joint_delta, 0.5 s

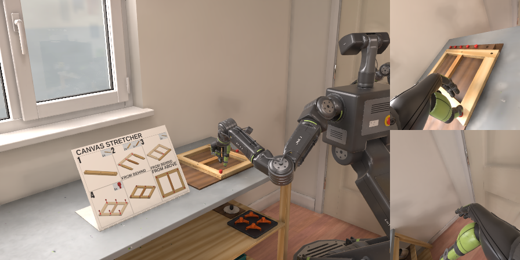R joints 10 61 32 124 78 -89 81, 417 -353 289, 35 71 -61, 80 -57 -20, 96, tips 15 -12 123, 21 106 124, 4 106 125, -13 107 122, -28 104 102. L joints -33 50 52 113 77 -78 -23, 311 503 71, 0 0 -100, -97 23 0, 26, tips 15 -26 124, 24 -67 125, 6 -67 125, -10 -40 65, -21 -39 59. Torso joints 295. Base. Camera -1043 1278 712, 86 -41 -30, -43 -90 -2

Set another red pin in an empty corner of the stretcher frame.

R499499501500500500500500 L636646218591400594797501t500500500i500500500m500500500r500500500l500500501 B500500500
